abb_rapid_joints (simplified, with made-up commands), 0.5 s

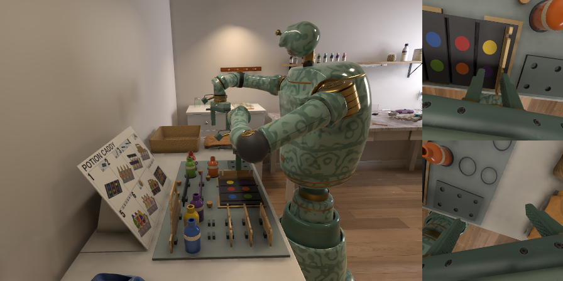R joints 107 53 -95 122 130 -108 69, 413 -215 205, 0 0 -100, 57 -82 0, 110. L joints 76 23 -85 120 111 -119 130, 354 49 92, 0 0 -100, -10 -100 0, 28. Torso joints 306. Base. Camera 470 970 496, -1 -95 -30, -100 1 -3
T_ROB_R: MoveAbsJ [107.1,52.9,-94.6,122.2,130.0,-108.1,68.9], v10, fine, tool0;
T_ROB_R: g_MoveTo 110.0;
T_ROB_L: MoveAbsJ [76.5,23.3,-84.8,120.4,111.0,-119.4,129.8], v10, fine, tool0;
T_ROB_L: g_MoveTo 28.4;
Set_torso [305.8];
Set_base [0.0,0.0,0.0];

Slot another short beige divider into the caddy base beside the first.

T_ROB_R: MoveAbsJ [107.0,52.9,-94.6,122.2,129.9,-108.1,68.9], v10, fine, tool0;
T_ROB_L: MoveAbsJ [66.4,45.6,-70.9,126.0,111.8,-122.8,77.4], v300, fine, tool0;
Set_base [0.2,-0.1,0.0];
